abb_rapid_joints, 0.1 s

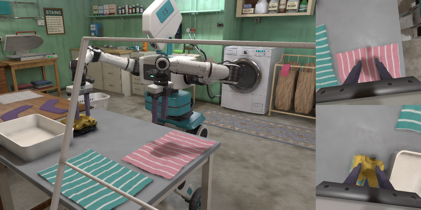R joints 114 24 -115 72 -65 83 -50, 554 -168 102, 0 0 -100, 100 3 0, 54. L joints 110 55 -93 105 -72 96 -40, 432 247 140, -1 -9 -100, -100 1 0, 51. Torso joints 214. Base. Camera 1289 941 553, -74 -60 -30, -63 78 -1
T_ROB_R: MoveAbsJ [113.8,24.4,-115.4,72.1,-64.7,83.3,-50.3], vmax, fine, tool0;
T_ROB_R: g_MoveTo 54.2;
T_ROB_L: MoveAbsJ [109.7,55.4,-93.0,105.1,-72.3,96.2,-39.7], vmax, fine, tool0;
T_ROB_L: g_MoveTo 51.4;
Set_torso [213.9];
Set_base [0.0,0.0,0.0];

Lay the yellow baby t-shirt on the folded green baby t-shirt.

T_ROB_R: MoveAbsJ [112.5,24.5,-115.7,72.6,-65.5,81.8,-50.0], vmax, fine, tool0;
